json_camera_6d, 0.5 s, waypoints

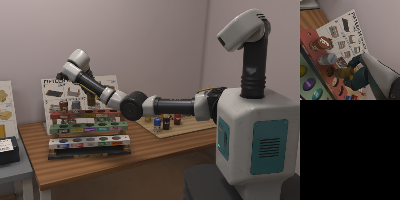R -281 -29 1363, 37 80 47, -47 -27 84, 32, tips 15 22 124, 24 69 125, 6 69 125, -10 42 56, -22 41 51. Base. Camera 612, 4 -96 -28
{"arm": {"position": [-0.281, -0.029, 1.363], "rotation": [-0.800, 0.531, -0.279, -0.471, -0.269, 0.840], "gripper": 0.032, "thumb": [0.015, 0.022, 0.124], "index": [0.024, 0.069, 0.125], "middle": [0.006, 0.069, 0.125], "ring": [-0.010, 0.042, 0.056], "little": [-0.022, 0.041, 0.051]}, "base": [0.000, 0.000, 0.000]}

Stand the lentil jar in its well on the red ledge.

{"arm": {"position": [-0.283, -0.029, 1.359], "rotation": [-0.799, 0.533, -0.278, -0.472, -0.269, 0.840], "gripper": 0.017, "thumb": [0.016, 0.039, 0.120], "index": [0.023, 0.061, 0.123], "middle": [0.006, 0.061, 0.122], "ring": [-0.010, 0.043, 0.056], "little": [-0.021, 0.041, 0.052]}, "base": [0.000, 0.000, 0.000]}
